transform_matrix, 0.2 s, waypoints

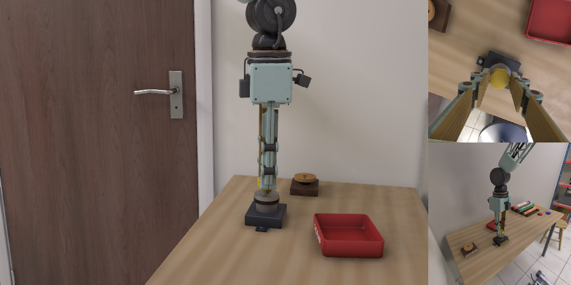R 794 368 106, 0 0 -100, 26 -97 0, 43. Camera 938 -532 391, -27 93 -23, 96 28 -1
matrix: 0.966 0.257 -0.005 0.794 0.257 -0.966 0.001 0.368 -0.004 -0.002 -1.000 0.106; gripper: 0.043

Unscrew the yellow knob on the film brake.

matrix: 0.967 0.256 -0.005 0.794 0.256 -0.967 0.001 0.368 -0.004 -0.002 -1.000 0.108; gripper: 0.054
